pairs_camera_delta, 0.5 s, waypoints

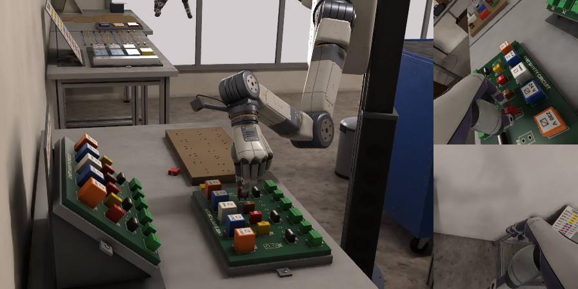R -152 -459 1888, -4 94 34, -99 -9 14, 96, tips 15 -12 123, 21 106 124, 4 106 125, -13 107 122, -28 104 102. L 57 95 1171, -4 94 35, -28 -34 90, 1, tips 15 -35 124, 16 -58 125, 6 -45 63, -10 -42 56, -22 -41 51. Base. Camera 554, 4 -94 -35

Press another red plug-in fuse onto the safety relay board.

R: position x=+0 y=+0 z=+0 | L: position x=-2 y=+4 z=+2 rotation rx=+0.0 ry=-6.5 rz=-2.3 grip=-1 thumb thumb_x=+1 thumb_y=-14 thumb_z=-5 index index_x=+2 index_y=+14 index_z=-5 middle middle_x=+0 middle_y=+0 middle_z=+0 ring ring_x=+0 ring_y=+0 ring_z=+0 little little_x=+1 little_y=+1 little_z=+1 | base forward=+0 left=+0 turn_left=+0.0
